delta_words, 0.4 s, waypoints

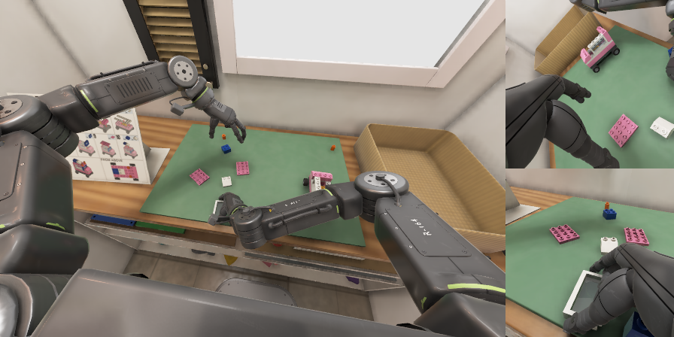R -111 514 241, -60 79 6, 8 -1 100, 48, tips 13 -2 105, 13 81 106, 5 36 62, -8 34 56, -19 33 50. L -82 355 409, 0 100 0, -99 0 15, 81, tips 13 10 103, 20 -88 105, 5 -89 105, -8 -34 55, -18 -33 50. Base. Head 8 51. Camera 537, 0 78 62, 100 0 0

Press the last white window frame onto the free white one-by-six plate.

R right 0 close 4t500507500i500504499m500500501r500500500l501500500 L right 0 tipaway 0t500500501i500499500m500500501r500500500l500500500 B500500500 E499500
